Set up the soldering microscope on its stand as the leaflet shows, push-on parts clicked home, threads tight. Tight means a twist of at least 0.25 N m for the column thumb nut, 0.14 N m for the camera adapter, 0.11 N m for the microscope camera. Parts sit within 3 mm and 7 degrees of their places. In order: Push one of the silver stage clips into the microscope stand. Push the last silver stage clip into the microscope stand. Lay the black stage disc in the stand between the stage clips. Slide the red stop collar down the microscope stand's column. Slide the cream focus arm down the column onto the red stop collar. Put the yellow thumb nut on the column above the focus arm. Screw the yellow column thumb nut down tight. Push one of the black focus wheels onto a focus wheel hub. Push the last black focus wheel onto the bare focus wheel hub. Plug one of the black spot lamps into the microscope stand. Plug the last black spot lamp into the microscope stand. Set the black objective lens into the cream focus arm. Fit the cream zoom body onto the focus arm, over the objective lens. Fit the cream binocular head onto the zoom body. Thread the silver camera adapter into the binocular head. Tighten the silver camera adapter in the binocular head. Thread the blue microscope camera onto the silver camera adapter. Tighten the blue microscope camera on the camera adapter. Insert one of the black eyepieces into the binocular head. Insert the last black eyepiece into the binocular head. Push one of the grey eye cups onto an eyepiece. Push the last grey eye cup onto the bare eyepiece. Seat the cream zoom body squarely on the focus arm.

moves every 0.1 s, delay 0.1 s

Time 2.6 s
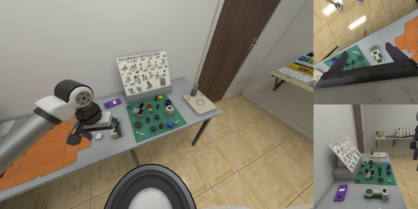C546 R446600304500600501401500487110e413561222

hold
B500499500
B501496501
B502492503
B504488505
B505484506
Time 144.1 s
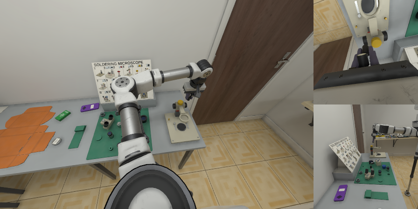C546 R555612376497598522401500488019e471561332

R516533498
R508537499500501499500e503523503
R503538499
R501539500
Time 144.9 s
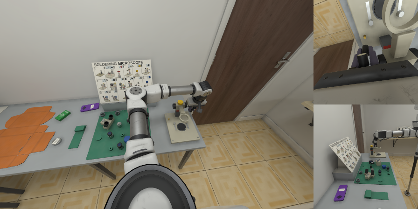C546 R563642375498598521401500489019e478576335

R500524500
R500513499
hold
hold
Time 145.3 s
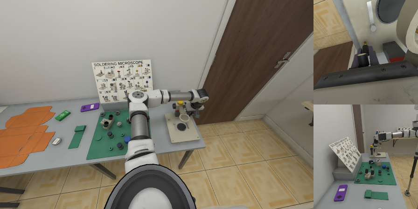C546 R563653375498598521401500489019e479581335

hold
hold
R500502501
R500505501
R500507500
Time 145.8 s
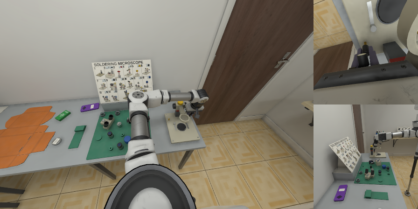C546 R563653375498598521401500489019e479582335

R500506500500499499500
R500507500
R499509500500500500500
R500511501
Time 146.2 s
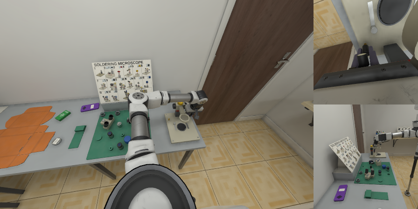C546 R563656375498598521401501488019e479583335

R500508501
hold
hold
hold
hold
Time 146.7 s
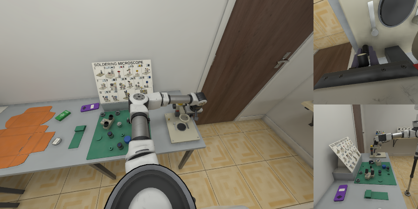C546 R563658375498598521401500488019e479584335

R500502501
R500504501
R500506501
R500508501
R500510502
R500511502
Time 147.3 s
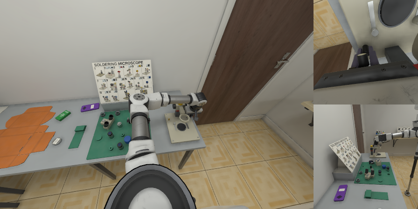C546 R563659376498598521401501488019e480585335

R500511502
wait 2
R500508502
R500505502
R500503502
R500501501
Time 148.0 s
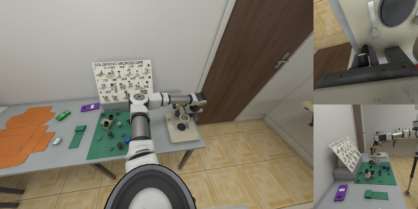C546 R563659376498598521401500488019e480585335

R500499501
R500498501
hold
hold
hold
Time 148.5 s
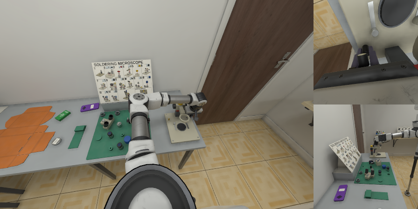C546 R563659375498598521401500488019e479584335

hold
hold
hold
R500499501500500500512
R500500501
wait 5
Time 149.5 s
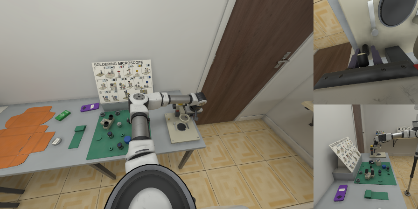C546 R563659375498598521401500488031e479584335

hold
R500488500e499499500
R500475500e497492500
R500461499
R499451499
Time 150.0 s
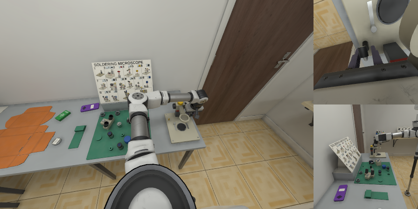C546 R563652375498598521401501488031e479583335

R499442499
R496438499500500500505
R485440498
R470449497500500501500
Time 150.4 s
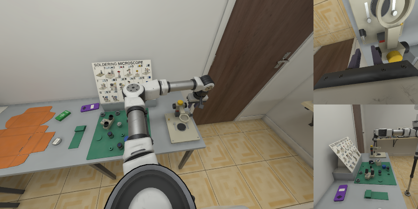C546 R562627375498598521401501488032e477571335

R453469496e460487485
R441489495
R436506495501499500500
R435513495
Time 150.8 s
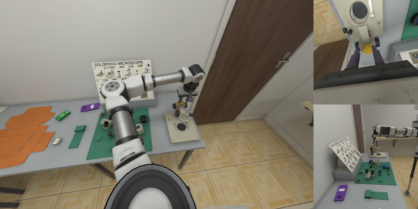C546 R541616373498598522401500488036e461564328

R436516495
R436516495501500501500
R436516495e455513461
R436516495
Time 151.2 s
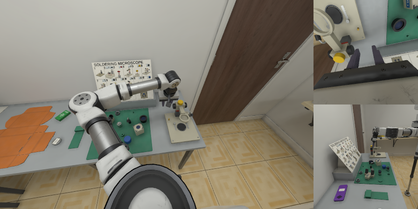C546 R514622371497597524401500488036e439567314

R437516495500499500500
R437516495501499500500
R437515495
R436515496501500500500
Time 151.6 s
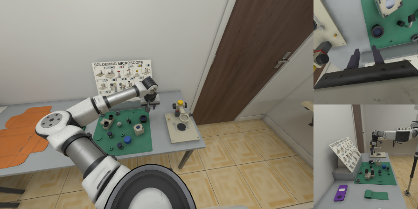C546 R487629369497597525401501487036e422572296

R436515496e478512456
R437515496501499501500e483511460
R443515496e487509464
R452515496501499500500
